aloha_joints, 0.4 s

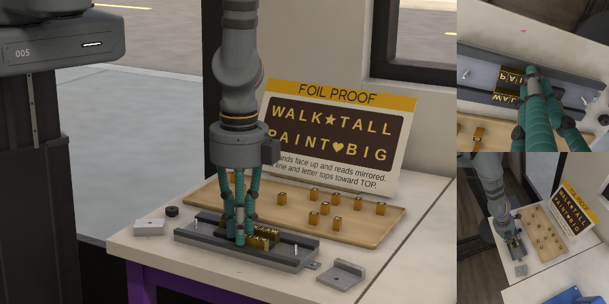R joints -10 -32 67 115 1 -3 48, 443 232 39, 1 1 -100, -11 -99 -1, 21. Torso joints 874. Camera 1333 -431 587, -77 55 -34, 58 81 -1
[-0.173, -0.558, 1.177, 2.006, 0.024, -0.058, 0.845, 0.17, 0.874]

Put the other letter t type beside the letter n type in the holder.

[-0.172, -0.559, 1.166, 2.013, 0.024, -0.053, 0.843, 0.28, 0.874]
